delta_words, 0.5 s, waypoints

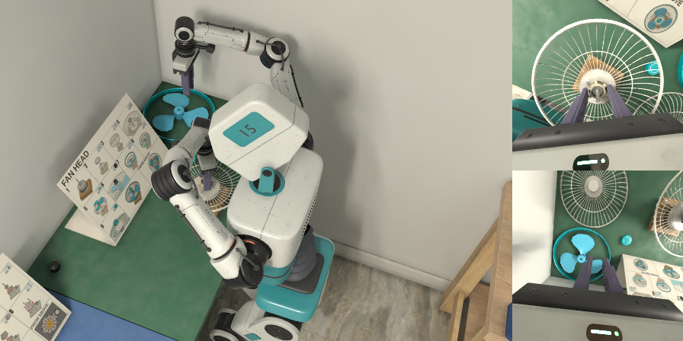R -172 1389 1442, 0 100 0, -28 0 -96, 24. L -98 1501 1122, 0 100 0, -29 0 96, 46. Base. Camera 1622, 4 79 61, 100 -5 0

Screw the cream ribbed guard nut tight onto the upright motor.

R right 0 tipaway 0 L right 0 cw 58 close 10 B500500500
